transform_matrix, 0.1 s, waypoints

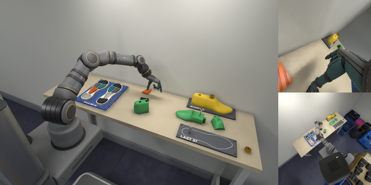R 590 -216 72, -2 -1 -100, 12 -99 1, 55, tips 12 -6 104, 13 85 105, 6 37 62. Base. Camera -259 -496 662, 75 34 -57, 42 -91 1
matrix: 0.992 0.123 -0.016 0.590 0.123 -0.992 -0.014 -0.216 -0.017 0.012 -1.000 0.072; gripper: 0.055; thumb: 0.012 -0.006 0.104; index: 0.013 0.085 0.105; middle: 0.006 0.037 0.062
base: 0.000 0.000 0.000

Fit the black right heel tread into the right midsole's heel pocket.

matrix: 0.976 0.218 -0.006 0.572 0.217 -0.976 -0.014 -0.202 -0.009 0.012 -1.000 0.072; gripper: 0.048; thumb: 0.012 0.000 0.105; index: 0.013 0.080 0.106; middle: 0.006 0.037 0.061
